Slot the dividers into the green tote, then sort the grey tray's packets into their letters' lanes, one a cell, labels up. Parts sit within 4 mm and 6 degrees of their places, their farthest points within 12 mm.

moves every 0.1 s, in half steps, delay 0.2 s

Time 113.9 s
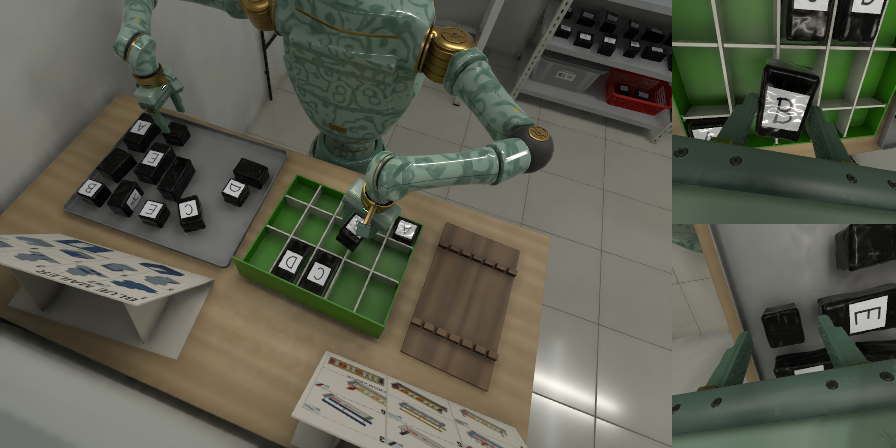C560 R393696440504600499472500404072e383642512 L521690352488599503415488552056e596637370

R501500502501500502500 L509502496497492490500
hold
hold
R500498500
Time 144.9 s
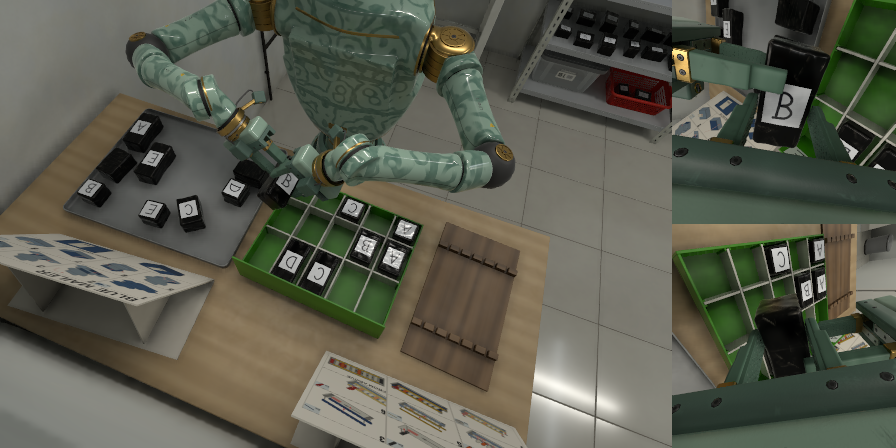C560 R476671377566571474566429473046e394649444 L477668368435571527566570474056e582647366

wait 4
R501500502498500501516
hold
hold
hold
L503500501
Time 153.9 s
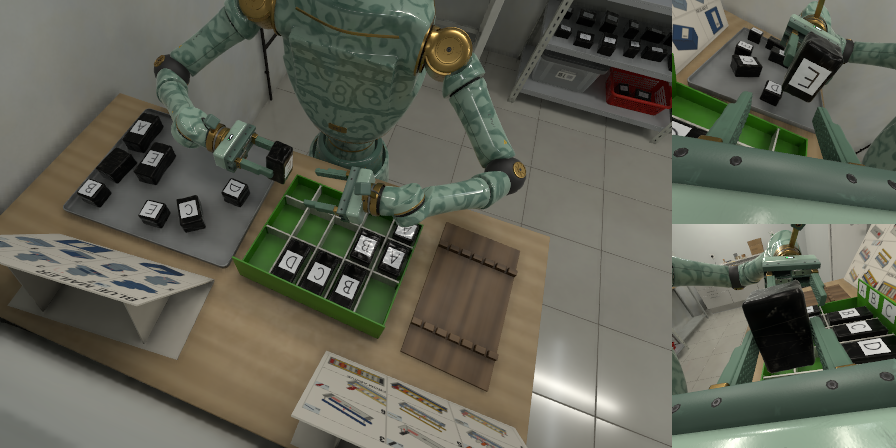C560 R474669382593503462462501407056e395683467 L490669372407512535534489593068e605678383

L493486521492504524500
L498494510
hold
hold
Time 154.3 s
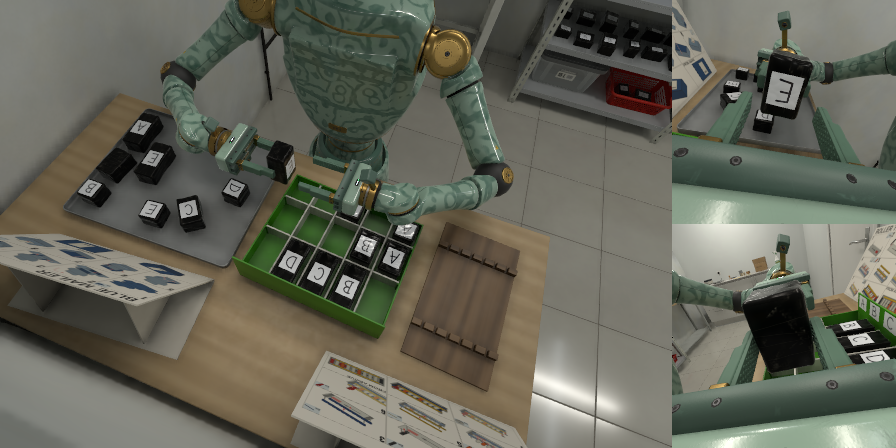C560 R474668382593500463463500407056e396685467 L489667375407501537537500593068e603685387

hold
hold
hold
L499502503
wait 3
L491498504
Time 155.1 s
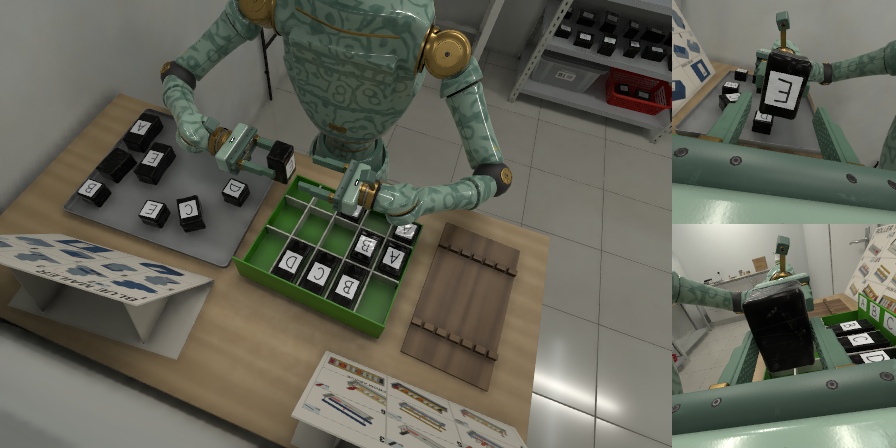C560 R474669382593500463463500407056e396685467 L489667376407501537537500593068e603685387

L479496508
L464496513
L456494515
L460496515
L474498510498500501497
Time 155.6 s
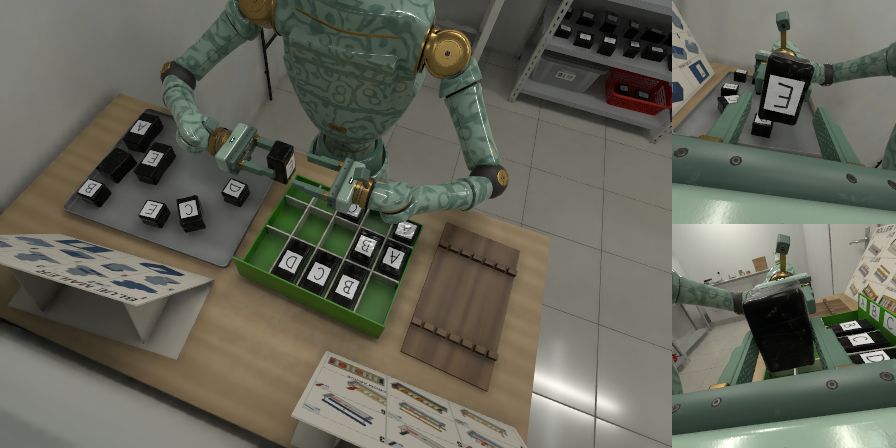C560 R474669382593500463463500407056e396685467 L482667378407501537537499593068e597686385

L488500508
L497498504500500500497
hold
L501498502500500500497
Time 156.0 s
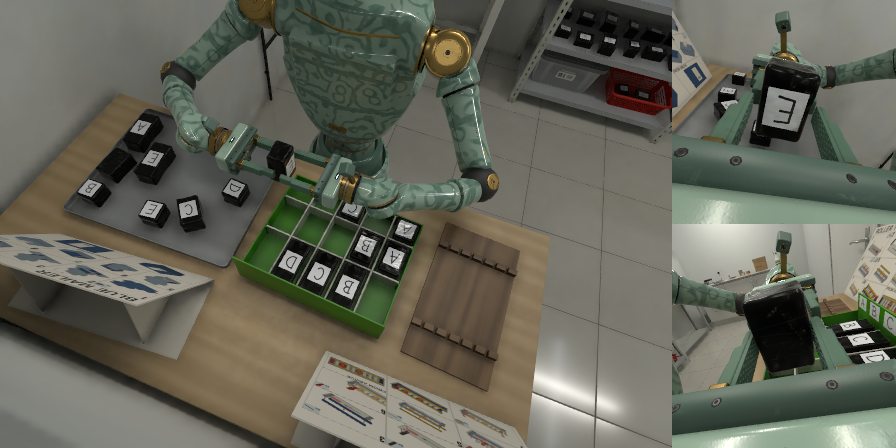C560 R474669382593500463463500407056e396685467 L478667379407501538538500593062e595686384

hold
L500500500500500500497
hold
L500500500500500500497
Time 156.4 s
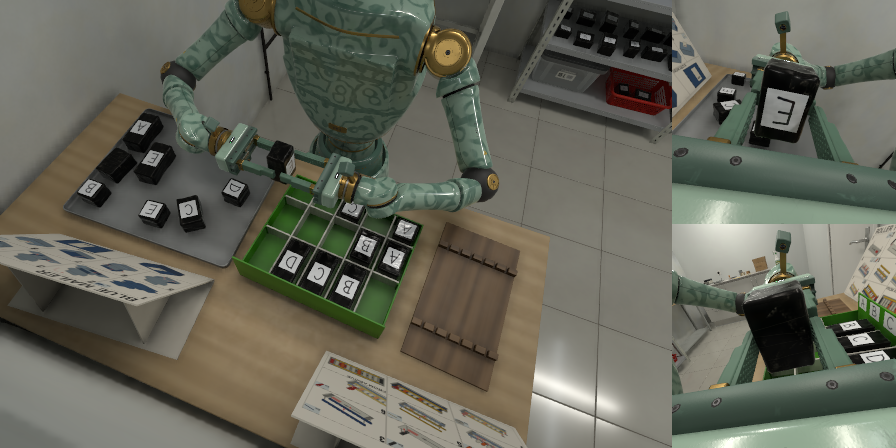C560 R474669382593500463463500407056e396685467 L478667379407501538538500593056e595686384

hold
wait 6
R501498502500500500516
hold
L501498502
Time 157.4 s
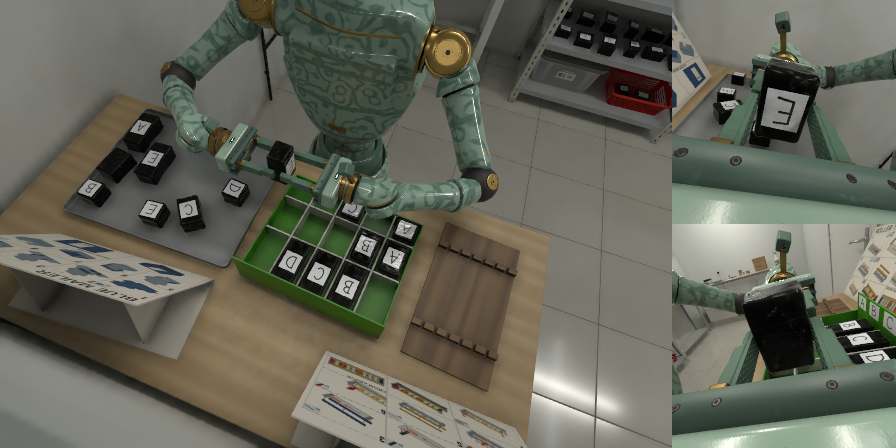C560 R474668382593500463463500407067e396685467 L478667379407500538538500593056e594687384

hold
R498500501 L503498501
R489500505 L513498496
R474500510 L522500491497500499500
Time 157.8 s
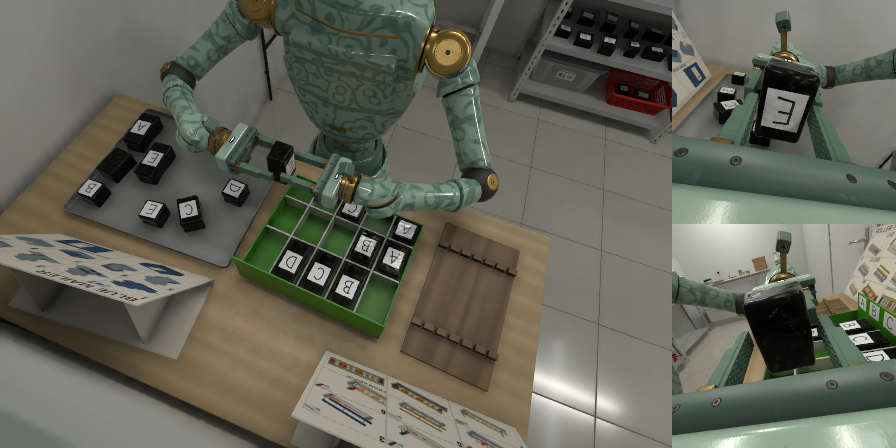C560 R474668382593500463463500407072e396685467 L479667379407501538538500593056e595686384

R448500521503500501500 L524508490481502493500
R424504528508502503500 L516518492464506486500
R407516529528504511500 L503524492448510481500
R399526526547506519500 L491526495441512475500
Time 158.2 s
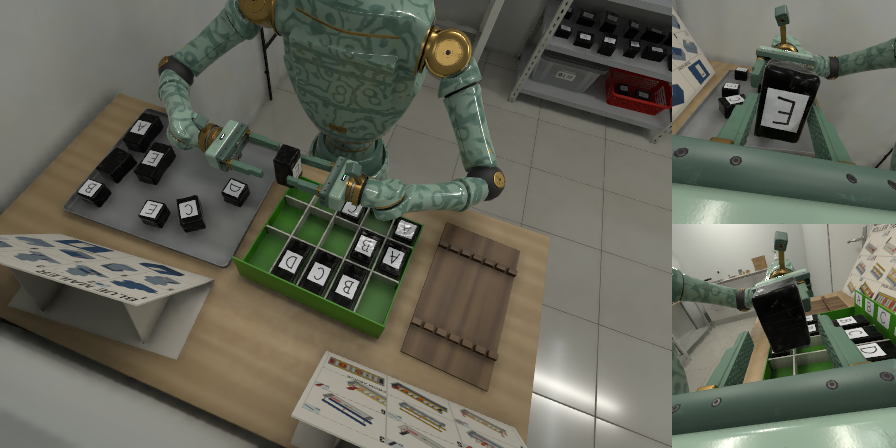C560 R461669386592503462462504408072e392682474 L483669377409514539540513590056e598682383

R396530524560510522500 L489528496439514474500
R394532525561512524500 L489528496439518474500
R394532525561516526500 L491528495440522473500
R392532525560518527500 L490528494442526472500
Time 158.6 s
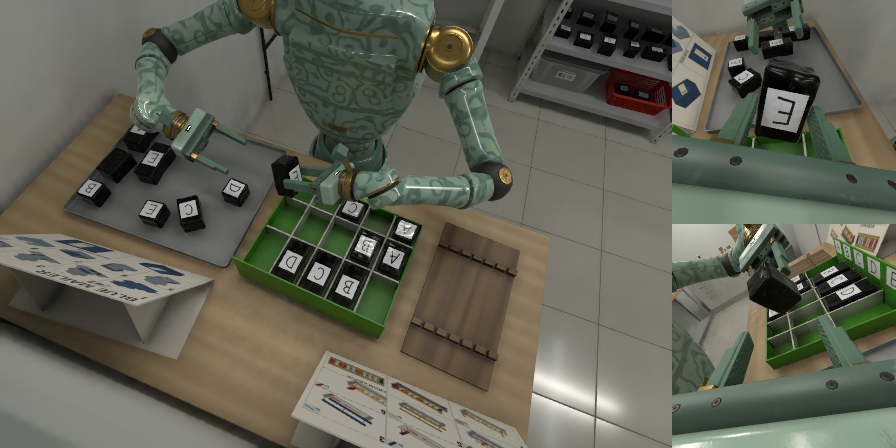C560 R442675391587530462453531417072e384667482 L481675376417543536553539575056e594670375

R392530525558522528500 L491526495446530471500
R392530525556526528500 L491526495448534470500
R392530525554530529500 L493524495451536468500
R391530526552534530500 L495524494455538466500
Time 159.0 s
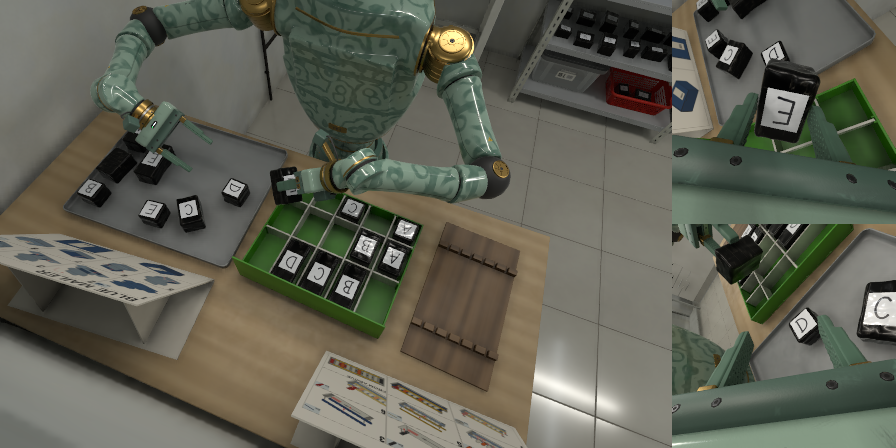C560 R419681396573560468434550444072e381657485 L478681375436572528575550543056e584658368

R391530526549538532500 L495522494458542467500
R389530527545540534500 L493522495461544465500
R389528527542540535500 L495520494465546464500
R388526525538542537500 L495518494468546462500
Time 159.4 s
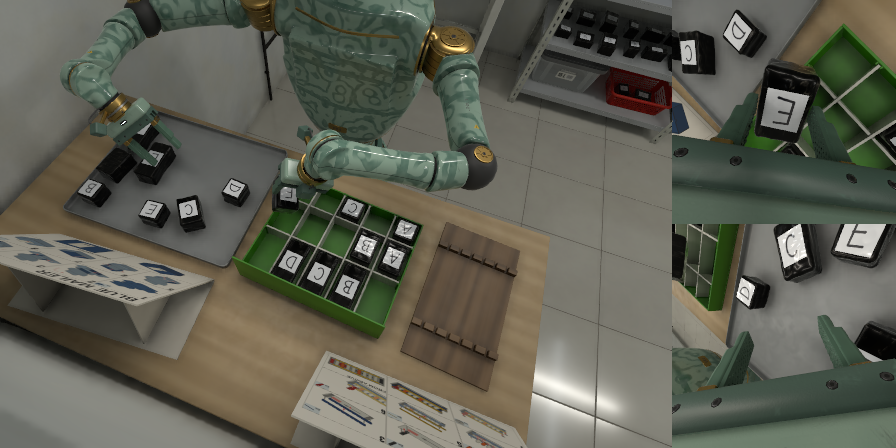C560 R396687402550584477413547484072e380651484 L477687374464592518593536502056e569644365

R386524526534546539500 L495516494474546464500
R388524525530546539500 L496514495477540467500
R394520525527544538500 L498510496483530475500
R407518523524538535500 L498506496489520486500
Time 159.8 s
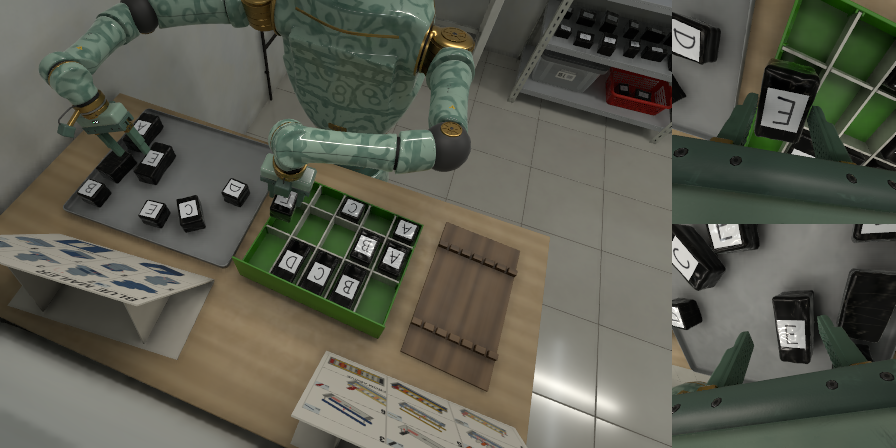C560 R372693408521597489406523524072e380648482 L476691372493600505594508466056e552632368

R432512515516528528500 L501502497495510494500
R458508509509518518500
R481502502504508509500
R496500500
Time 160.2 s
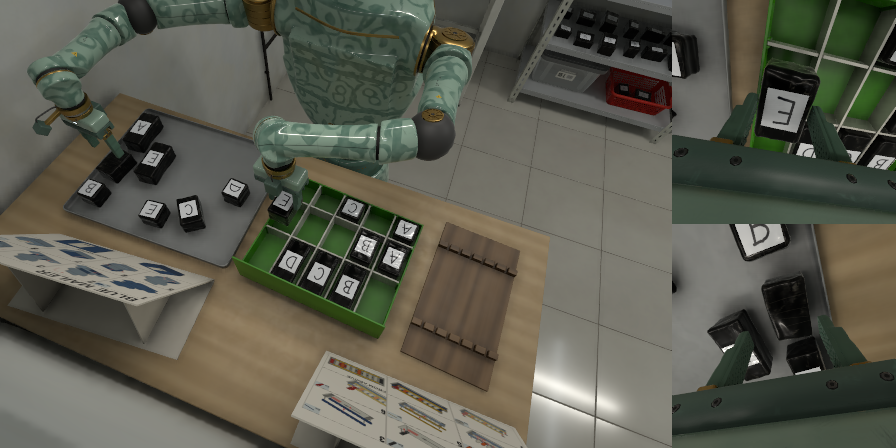C560 R356696412501600500412501547072e380647479 L475692372501600500591499458056e548630370

hold
hold
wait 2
L501496502
hold
